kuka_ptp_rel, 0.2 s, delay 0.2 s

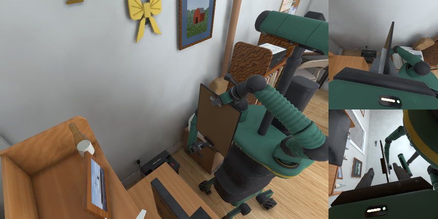R joints 56 118 41 77 -145 -111 32, 367 -133 189, -4 57 82, -100 -9 1, 66. L joints 44 45 125 85 149 -77 -13, 365 -92 600, 8 -66 -75, -99 -11 0, 22. Torso joints 614. Base. Camera 853 457 1169, -26 -71 -65, -92 40 -6

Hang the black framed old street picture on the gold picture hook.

R: PTP_REL {A1 -0.02, A2 0.04, A3 -0.01, A4 -0.05, A5 -0.01, A6 -0.02, A7 -0.01}
L: GRIP(0.0)
